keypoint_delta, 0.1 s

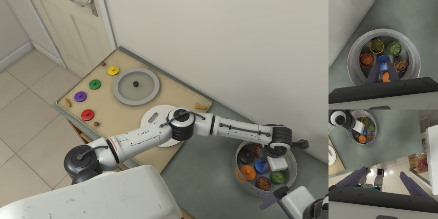R 261 653 63, 0 100 0, 46 0 -89, 128. L 361 948 332, 13 99 4, 16 2 -99, 25. Base. Camera 1808, -2 85 53, 100 3 0

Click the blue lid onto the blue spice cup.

R500500500 L500500500501500495499500505 B500500500
